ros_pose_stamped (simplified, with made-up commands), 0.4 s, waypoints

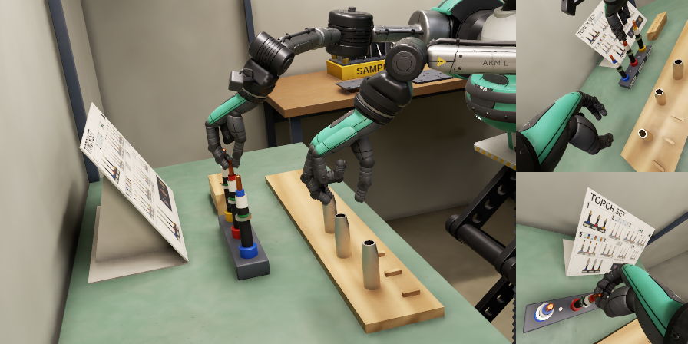R 646 3 169, 0 1 -100, 78 -63 -1, 0, tips 13 40 124, 24 55 124, 6 51 124, -10 42 56, -22 42 51. L 522 289 180, 0 1 -100, -87 50 1, 34, tips 15 -22 124, 24 -71 125, 6 -71 125, -10 -40 66, -21 -39 59. Base. Camera 774 1107 519, -15 -93 -32, -97 20 -12
right_pose: {position: {x: 0.6464, y: 0.0031, z: 0.1693}, orientation: {x: -0.902, y: -0.433, z: -0.002, w: 0.007}}
right_gripper: {position: 0.0000}
right_thumb: {thumb_x: 0.0134, thumb_y: 0.0400, thumb_z: 0.1238}
right_index: {index_x: 0.0240, index_y: 0.0553, index_z: 0.1243}
right_middle: {middle_x: 0.0062, middle_y: 0.0508, middle_z: 0.1237}
right_ring: {ring_x: -0.0096, ring_y: 0.0417, ring_z: 0.0565}
right_little: {little_x: -0.0218, little_y: 0.0417, little_z: 0.0514}
left_pose: {position: {x: 0.5220, y: 0.2889, z: 0.1798}, orientation: {x: -0.502, y: 0.865, z: 0.004, w: 0.001}}
left_gripper: {position: 0.0340}
left_thumb: {thumb_x: 0.0153, thumb_y: -0.0224, thumb_z: 0.1243}
left_index: {index_x: 0.0236, index_y: -0.0715, index_z: 0.1253}
left_middle: {middle_x: 0.0064, middle_y: -0.0713, middle_z: 0.1251}
left_ring: {ring_x: -0.0098, ring_y: -0.0401, ring_z: 0.0658}
left_little: {little_x: -0.0212, little_y: -0.0389, little_z: 0.0591}
base: {forward: 0.0000, left: 0.0000, turn_left: 0.000}

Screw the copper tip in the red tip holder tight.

right_pose: {position: {x: 0.6477, y: 0.0042, z: 0.1691}, orientation: {x: -0.947, y: -0.323, z: 0.002, w: 0.005}}
right_thumb: {thumb_x: 0.0132, thumb_y: 0.0382, thumb_z: 0.1233}
right_index: {index_x: 0.0240, index_y: 0.0562, index_z: 0.1243}
right_middle: {middle_x: 0.0060, middle_y: 0.0525, middle_z: 0.1235}
right_ring: {ring_x: -0.0097, ring_y: 0.0415, ring_z: 0.0564}
right_little: {little_x: -0.0218, little_y: 0.0408, little_z: 0.0524}
left_pose: {position: {x: 0.5232, y: 0.2887, z: 0.1795}, orientation: {x: -0.502, y: 0.865, z: 0.004, w: 0.001}}
left_gripper: {position: 0.0341}
left_thumb: {thumb_x: 0.0154, thumb_y: -0.0222, thumb_z: 0.1243}
left_middle: {middle_x: 0.0064, middle_y: -0.0714, middle_z: 0.1251}
left_ring: {ring_x: -0.0096, ring_y: -0.0407, ring_z: 0.0653}
left_little: {little_x: -0.0215, little_y: -0.0389, little_z: 0.0586}
base: {forward: 0.0001, left: -0.0001, turn_left: 0.000}
